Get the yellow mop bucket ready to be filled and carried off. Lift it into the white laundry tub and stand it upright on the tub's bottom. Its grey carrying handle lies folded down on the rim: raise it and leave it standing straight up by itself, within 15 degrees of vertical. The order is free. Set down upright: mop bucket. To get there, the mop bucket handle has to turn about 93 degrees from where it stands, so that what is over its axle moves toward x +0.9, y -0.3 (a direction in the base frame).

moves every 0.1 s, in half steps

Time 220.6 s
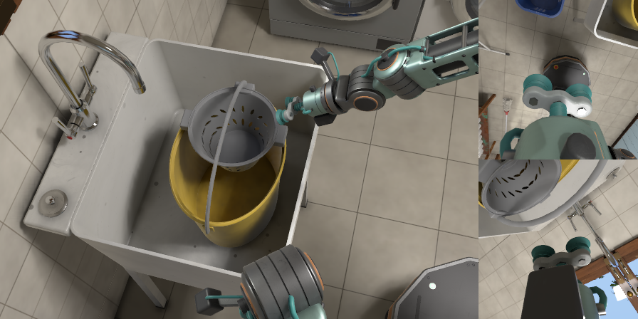C563 R506748394420559514459463417040e603663377 L500691279499600500526500597040e568663246

hold
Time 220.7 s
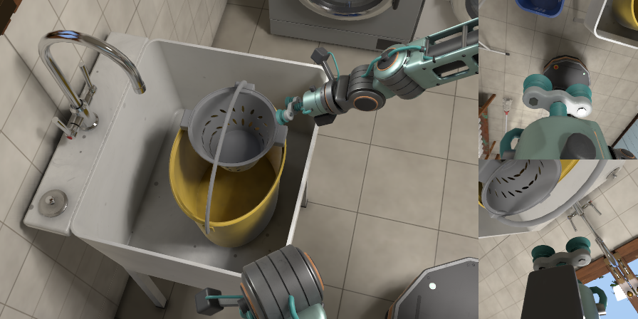C563 R506748394420559514459463417040e603663377 L500691279499600500526500597040e568663246

done
